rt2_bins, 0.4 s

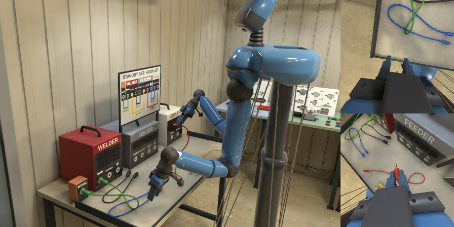R 442 -224 1112, 48 39 -79, 62 -79 -1, 13. L 407 398 982, 33 -9 -94, -26 -97 0, 34. Base. Camera 59 1505 1713, 24 -93 -29, -97 -25 3

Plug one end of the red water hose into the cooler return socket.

0 123 38 143 131 122 69 255 128 128 128 128 128 128 162 128 128 128
